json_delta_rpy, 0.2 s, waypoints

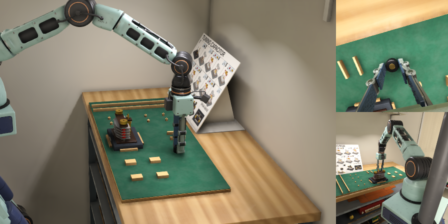R 586 -308 40, 1 0 -100, -22 -97 0, 38. Base. Camera -244 -1776 851, 44 81 -38, 89 -46 3

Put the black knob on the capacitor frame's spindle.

{"arm": {"grip": 0.22}, "base": {"forward": 0.1, "left": 0.0, "turn_left": 0.0}}
